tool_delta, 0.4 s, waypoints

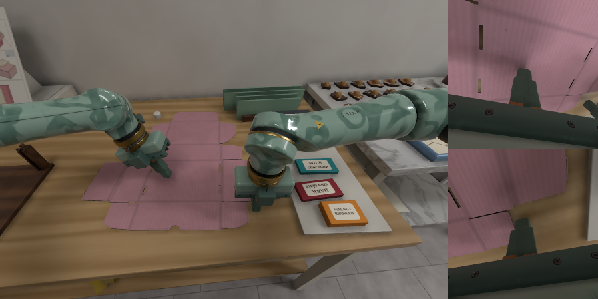R 75 393 215, 0 100 0, 100 0 0, 0. L -161 385 309, 33 94 1, 94 -33 1, 0. Base. Head -8 44. Camera 1219, 0 69 72, 100 0 0

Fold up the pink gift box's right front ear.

R499499506 L501499511500500500501 B500500500
